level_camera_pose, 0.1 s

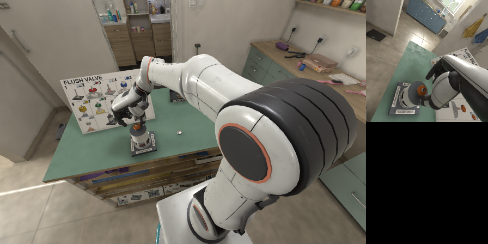R -236 491 424, -1 100 1, -100 -1 5, 37, tips 13 25 176, 21 105 178, 9 62 105, -14 57 94, -31 55 84. Camera 647, 0 75 67, 100 0 0
R441623356499600501400499505037t500500500i500500500m500500500r500500500l500500500

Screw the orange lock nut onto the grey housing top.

R439623351500600500400500505039t508498501
